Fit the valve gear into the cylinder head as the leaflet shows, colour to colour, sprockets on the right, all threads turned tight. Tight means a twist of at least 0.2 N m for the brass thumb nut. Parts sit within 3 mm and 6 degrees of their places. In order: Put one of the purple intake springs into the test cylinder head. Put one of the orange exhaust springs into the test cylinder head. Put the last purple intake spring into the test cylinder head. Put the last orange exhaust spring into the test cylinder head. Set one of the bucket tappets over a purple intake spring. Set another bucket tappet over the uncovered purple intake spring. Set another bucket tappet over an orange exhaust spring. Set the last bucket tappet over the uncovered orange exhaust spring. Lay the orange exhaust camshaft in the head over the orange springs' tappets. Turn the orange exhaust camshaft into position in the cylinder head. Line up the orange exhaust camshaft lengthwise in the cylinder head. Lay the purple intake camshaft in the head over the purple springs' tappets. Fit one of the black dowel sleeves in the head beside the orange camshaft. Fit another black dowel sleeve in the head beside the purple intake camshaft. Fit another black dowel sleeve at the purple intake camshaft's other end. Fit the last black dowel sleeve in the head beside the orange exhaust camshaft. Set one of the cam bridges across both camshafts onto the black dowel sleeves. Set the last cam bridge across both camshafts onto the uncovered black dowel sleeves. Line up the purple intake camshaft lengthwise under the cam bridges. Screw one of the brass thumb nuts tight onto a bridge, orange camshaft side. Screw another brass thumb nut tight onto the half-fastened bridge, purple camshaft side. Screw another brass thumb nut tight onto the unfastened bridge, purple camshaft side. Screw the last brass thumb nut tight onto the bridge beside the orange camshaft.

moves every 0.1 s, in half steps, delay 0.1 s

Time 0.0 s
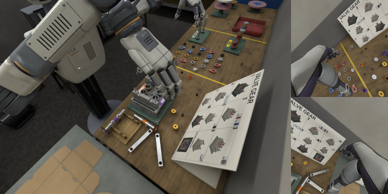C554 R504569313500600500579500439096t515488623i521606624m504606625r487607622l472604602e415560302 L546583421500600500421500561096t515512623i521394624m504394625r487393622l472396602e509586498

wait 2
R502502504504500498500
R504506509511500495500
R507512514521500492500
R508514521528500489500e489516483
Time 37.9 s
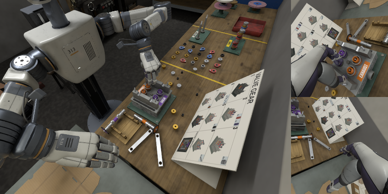C554 R458602277500600500600500505096t515488623i521606624m504606625r487607622l472604602e371605279 L499625371502600501461500592036t515479625i524428626m507428625r490460565l478462558e521591468

L603486537503500492500l500499501
L609514540505500491500l500500501
L606534540504500489500
L594558534504500489500
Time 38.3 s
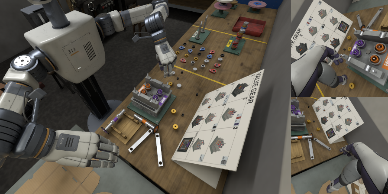C554 R458602277500600500600500505096t515488623i521606624m504606625r487607622l472604602e372606279 L519624378509600504461500592036t515479625i524428626m507428625r490460566l479461559e519590479

L580578528504500489500
L568592525505500491500
L560596522505500491500
L544586517503500492500e495520512
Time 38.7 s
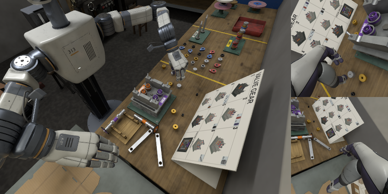C554 R458602277500600500600500505096t515488623i521606624m504606625r487607622l472604602e372606279 L536639384515599507461500592036t515479625i524428626m507428625r490460566l479461560e516597486

L527568509
L511538504
hold
hold
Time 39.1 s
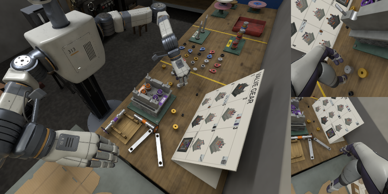C554 R458602277500600500600500505096t515488623i521606624m504606625r487607622l472604602e372605279 L541651386518598508462500592036t515479625i524428626m507428625r490460566l479461560e515600487

hold
L500500500
L500502500
L500518500
L500534500
L500540500
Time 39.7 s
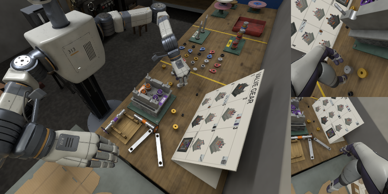C554 R458602277500600500600500505096t515488623i521606624m504606625r487607622l472604602e372605279 L541652386518598507462500592036t515479625i524428626m507428625r490460566l479461560e515601487

L500536500
L500522500
hold
hold
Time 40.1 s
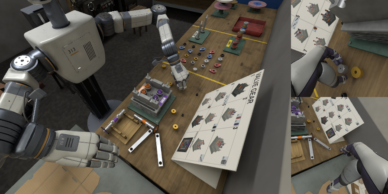C554 R458602277500600500600500505096t515488623i521606624m504606625r487607622l472604602e372606279 L541660386518598508461500592036t515479625i524428626m507428625r490460566l479461560e515603487

Lt500494500i500506500m500505500
hold
Li500506500m500505500
Lt500495500i500506500m500505500
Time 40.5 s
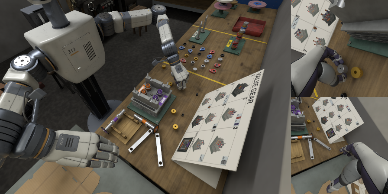C554 R458602277500600500600500505096t515488623i521606624m504606625r487607622l472604602e372605279 L541659386518598507462500592028t515475625i524432626m507431625r490460566l479461560e515603487

Lt500495500i500506500m500505500
Lt500495500m500505500
Lt500498499m499500500
Lt501493498i499504499m499502499r500500499l500500499
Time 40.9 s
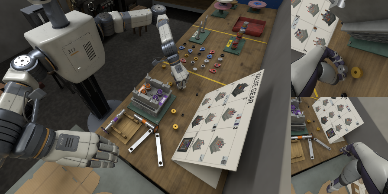C554 R458602277500600500600500505096t515488623i521606624m504606625r487607622l472604602e372605279 L541659386518598507462500592021t515472625i524437626m507436626r490460566l479461560e515603487

L499496498t501491497i499505498r500500497l501500497
L496474495t501490498i499506498m500504499
L491448491r500500497l501500497
L483420484r500500497l500500498
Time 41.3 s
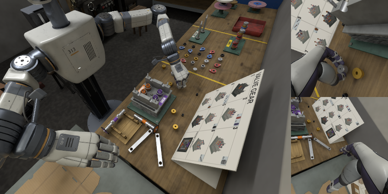C554 R458602277500600500600500505096t515488623i521606624m504606625r487607622l472604602e372606279 L541656385518598507461500592020t515471624i524437626m506436625r490460563l479461557e515603487

L474404479l500500498
L471398476r500500497l500499498e511462477
L473398476e510458471
L469402473e511456463
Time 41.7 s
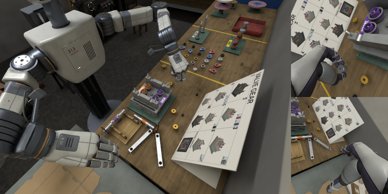C554 R458602277500600500600500505096t515488623i521606624m504606625r487607622l472604602e371605279 L536637381518598507462500592019t515471625i524437626m506436626r490460560l479460554e517597484

L461406466r500499498l500499499
L447424455
L434446443
L424472435r499499499l500499499
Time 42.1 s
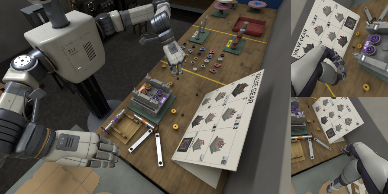C554 R458602277500600500600500505096t515488623i521606624m504606625r487607622l472604602e372605279 L526619374518598507462500592019t515471625i524437626m506436626r490459558l479459553e520589475

L422492431
L434528443
L453558458e505512451
L477570480
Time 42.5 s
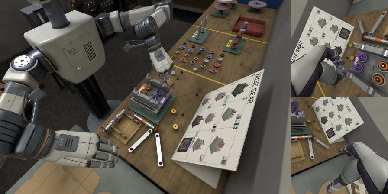C554 R458602277500600500600500505096t515488623i521606624m504606625r487607622l472604602e372605279 L512621361518598508462500592019t515471625i524437626m506436626r490458557l478458552e522586459

L493560495
L498536501
hold
L500502500
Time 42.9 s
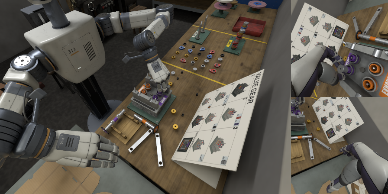C554 R458602277500600500600500505096t515488623i521606624m504606625r487607622l472604602e372606279 L510631359518598508461500592019t515471625i524437626m506436626r490458557l478458552e522590456

hold
hold
hold
L500502500499500498500
L500506500498500496500
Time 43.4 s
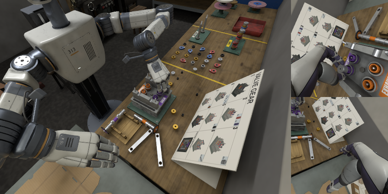C554 R458602277500600500600500505096t515488623i521606624m504606625r487607622l472604602e372606279 L510631359518598508462500592019t515471625i524437626m506436626r490458557l478458552e523591456

L500514500
L500522500
L500526500
L500524500
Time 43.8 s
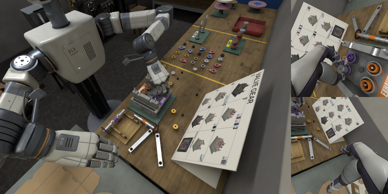C554 R458602277500600500600500505096t515488623i521606624m504606625r487607622l472604602e372606279 L510634359520598507462501592019t515471625i524437626m506436626r490458557l478458552e523592456

L500514500
hold
hold
hold
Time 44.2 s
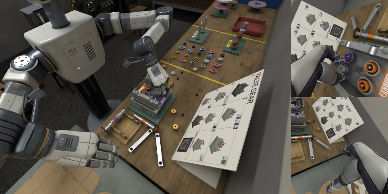C554 R458602277500600500600500505096t515488623i521606624m504606625r487607622l472604602e372606279 L510637359520598507462501592019t515471625i524437626m506436626r490458557l478458552e523594456

hold
Lt500496499i499503499m500502499
Lt500501500i500501500m500501500
Lt500502500i500498500m500498500
Lt500504500i500495500m500495500
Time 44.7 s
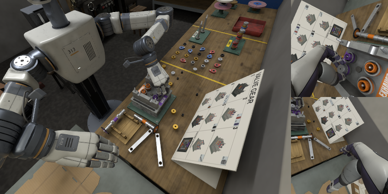C554 R458602277500600500600500505096t515488623i521606624m504606625r487607622l472604602e372606279 L510637359520598507462501592021t515473625i524437626m506436626r490458557l478458552e523594456

Lt500506500i500491500m500492500r500500502l500500502
Lt500504500i499491500m500495500r501502503l500502504
Lt500501500i499496500r500501506l500501503
Li500500499l501502503
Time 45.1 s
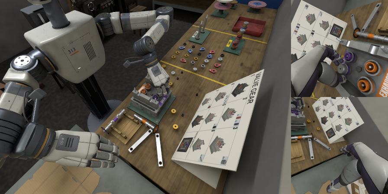C554 R458602277500600500600500505096t515488623i521606624m504606625r487607622l472604602e372606279 L510637359520598507461501592034t515478625i524428626m506429626r490459560l478460555e523594456

L502484499r500500504l501501503
L509458500498496501500i500501500l501501503
L520430504499492503500t500502500i500499501m500498500r500500502e498466505
L532408507498488505500i500499500l500500502e495456504
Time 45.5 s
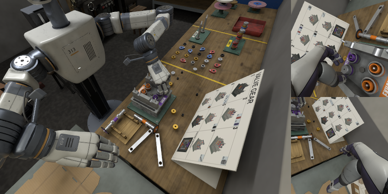C554 R458602277500600500600500505096t515488623i521606624m504606625r487607622l472604602e372606279 L511631359519598507460502592033t515477625i524429625m506429626r490460565l479461558e523592456

L541396507498486505500l500500501e494448505
L546396507498484505500
L557404508498484505500
L574420511496482506500
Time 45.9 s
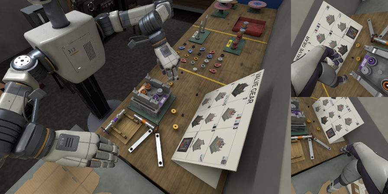C554 R458602277500600500600500505096t515488623i521606624m504606625r487607622l472604602e372606279 L520611361515599507451501587036t515479625i524428625m506427626r490460566l478461559e522583457

L592444515496482506500
L604472518496482506500
L613488518495484504500
L616498519495484504500
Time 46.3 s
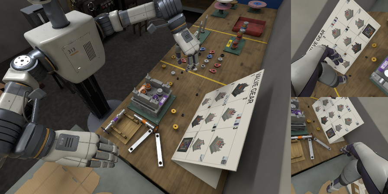C554 R458602277500600500600500505096t515488623i521606624m504606625r487607622l472604602e372606279 L539601364509599506440500580036t515479625i524428625m506427626r490460566l478461559e521580459

L613500518497484504500e500502500
L612502519497484504500e500498491
L612500519495484504500
L613502518495484504500
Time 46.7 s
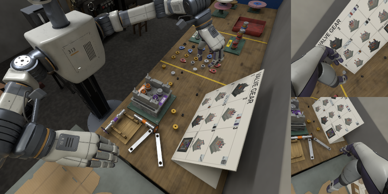C554 R458602277500600500600500505096t515488623i521606624m504606625r487607622l472604602e372606279 L562600368504600504432500573036t515479625i524428625m506427626r490460566l478461559e521581458

L613504518495484503500
L613506518496484502500
L604522516496486502500
L586552512496488502500
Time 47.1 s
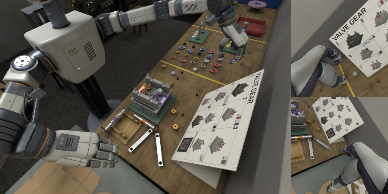C554 R458602277500600500600500505096t515488623i521606624m504606625r487607622l472604602e372606279 L583601371501600502425500566036t515479625i524428625m506427626r490460566l478461559e521581451

L562582508497492499500
L533602504499496498500e507542505
L512610501
L501614502
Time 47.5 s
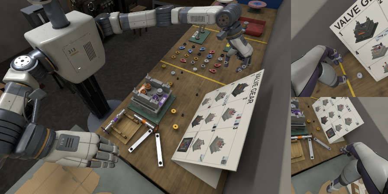C554 R458602277500600500600500505096t515488623i521606624m504606625r487607622l472604602e372606279 L596619373500600500421500561036t515479625i524428625m506427626r490460566l478461559e522587446

L497614499
L499614498
L499602498
L500582500e498528505
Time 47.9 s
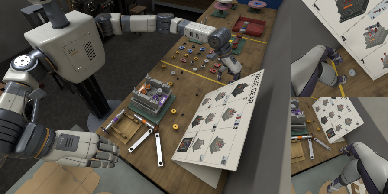C554 R458602277500600500600500505096t515488623i521606624m504606625r487607622l472604602e372606279 L596642373500600500421500561036t515479625i524428625m506427626r490460566l478461559e523599450

L501552502e499514503
L501524502e500506500
Le500502500
hold
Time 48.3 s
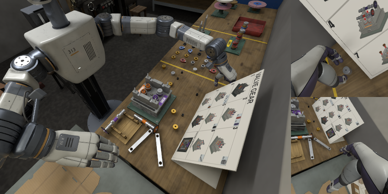C554 R458602277500600500600500505096t515488623i521606624m504606625r487607622l472604602e372606279 L596652373500600500421500561036t515479625i524428625m506427626r490460566l478461559e522603450

hold
L499516498
L501532497
L501542497
L500536500
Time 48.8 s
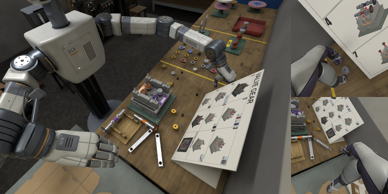C554 R458602277500600500600500505096t515488623i521606624m504606625r487607622l472604602e372606279 L596654373500600500421500561036t515479625i524428625m506427626r490460566l478461559e522604450

L500522500
L500506500
hold
Lt500493499i500504500m500506499
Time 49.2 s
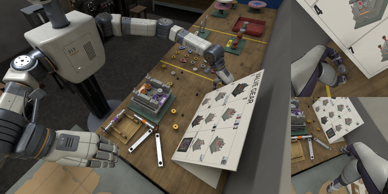C554 R458602277500600500600500505096t515488623i521606624m504606625r487607622l472604602e372606279 L596659373500600500421500561036t515479625i524428625m506427626r490460566l478461559e522607449

hold
Lt500494500i500504501m500505500
Lt500496500i500504500m500504500
Lt500497500i500505500m500504500
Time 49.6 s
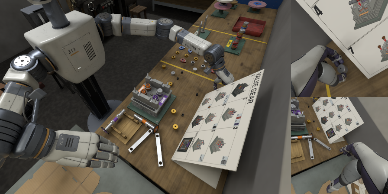C554 R458602277500600500600500505096t515488623i521606624m504606625r487607622l472604602e372606279 L596659373500600500421500561025t515473624i524432626m506433625r490460566l478461559e522607449

Lt500496500i500506500m500505500
Lt500501500i500505500m501500500
Lt500496499i499501499m500501499
Lt501491498i499501499m500502499r500500497l501500497
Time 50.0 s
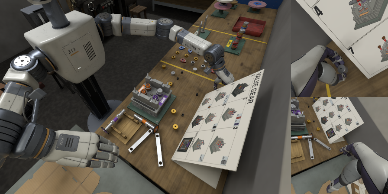C554 R458602277500600500600500505096t515488623i521606624m504606625r487607622l472604602e372606279 L596659373500600500421500561021t515472625i524436626m506436626r490460566l478461559e522607449

Lt501493498i499500499m500501499
L500496500i500502500m500502500r500500497
L500472500i500504499m500503499r500500497l500499498
L500442500t500496499
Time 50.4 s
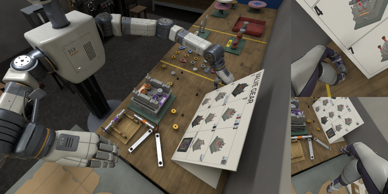C554 R458602277500600500600500505096t515488623i521606624m504606625r487607622l472604602e372606279 L596659373500600500421500561020t515470624i524435626m506435625r490460563l479461557e522607449

L500412500t500495499r500499498l500499498
L498394501
L500388500r500499498
L500386500l500500499
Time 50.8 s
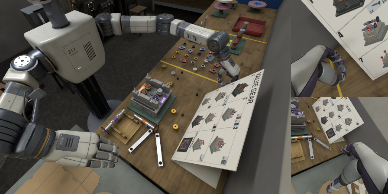C554 R458602277500600500600500505096t515488623i521606624m504606625r487607622l472604602e372606279 L596640373500600500421500561020t515471624i524436625m506436625r490459560l479460554e523600450

L499390498e498442483
L496388497t501494499m500503499
L482392495
L463404492
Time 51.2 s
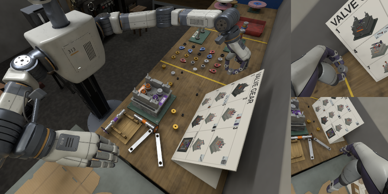C554 R458602277500600500600500505096t515488623i521606624m504606625r487607622l472604602e372605279 L596617373500600500421500561020t515471624i524436625m506436625r490459559l478460554e522589447

L434430483t500493498r500499499
L410460479l500499499
L395486476e499490543
L389496474i499504499m500504499e499492534
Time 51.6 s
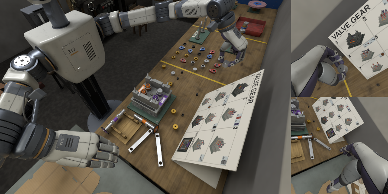C554 R458602277500600500600500505096t515488623i521606624m504606625r487607622l472604602e371605279 L581605369501600500421501561020t515471624i524436625m507436625r490458558l478459553e522583451

L388500472t501493499r500500499
L391502473
L391502473
L391502473
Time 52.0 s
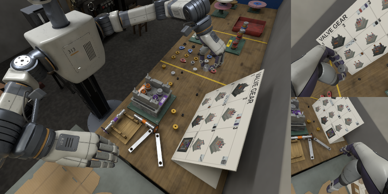C554 R458602277500600500600500505096t515488623i521606624m504606625r487607622l472604602e372606279 L558605364501600500421501561020t515471624i524436625m507436625r490458558l478459553e521582456

L391508473
L394520474e499494485
L396536475e500498482
L402546477e500502478
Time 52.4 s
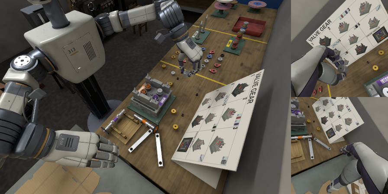C554 R458602277500600500600500505096t515488623i521606624m504606625r487607622l472604602e372606279 L536607358501600500421501561020t515471625i524436625m507436625r490458557l478459553e521582455

L409556478
L411564477
L412566479
L414566479
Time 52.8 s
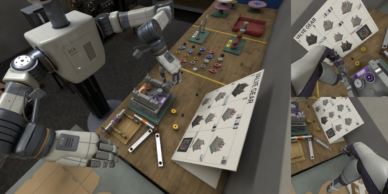C554 R458602277500600500600500505096t515488623i521606624m504606625r487607622l472604602e372606279 L517619354500600500421500561020t515471625i524436625m507436625r490458557l478459553e522584449

L434556483
L454546489
L479528494
L493510499
